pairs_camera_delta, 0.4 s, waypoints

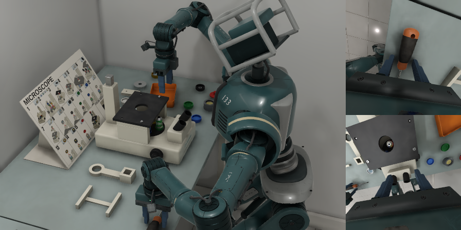R -26 -109 1772, 2 83 56, 36 -53 77, 59. L -54 333 1530, 0 84 54, -95 -16 25, 48. Base. Camera 1161, -1 -82 -56

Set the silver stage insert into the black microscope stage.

R: position x=-66 y=-40 z=+129 rotation rx=+0.6 ry=+18.6 rz=+12.6 grip=+21 | L: position x=-10 y=-109 z=-93 rotation rx=+1.9 ry=+4.9 rz=+2.6 | base forward=+0 left=+0 turn_left=+0.0
